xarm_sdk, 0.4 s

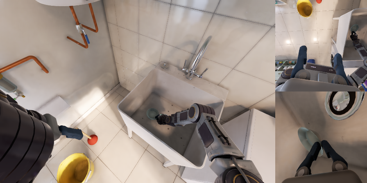R 416 -373 639, 58 4 -81, -81 -6 -59, 3. L 359 80 1218, 0 0 -100, 0 -100 0, 72. Base. Camera 220 -41 1488, 49 -33 -81, -57 -82 0
right.set_servo_cartesian([415.6, -372.8, 638.5, -144.1, 0.0, -85.9])
right.set_gripper_position(32)
left.set_servo_cartesian([359.3, 79.6, 1218.2, -179.9, 0.0, 0.0])
left.set_gripper_position(850)
base.move(0.0, 0.0, 0.0)

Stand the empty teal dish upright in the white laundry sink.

right.set_servo_cartesian([416.2, -372.8, 581.1, -143.8, -0.3, -87.0])
right.set_gripper_position(0)
left.set_servo_cartesian([359.4, 79.5, 1218.2, -180.0, 0.0, 0.0])
base.move(-0.2, 0.0, 0.0)
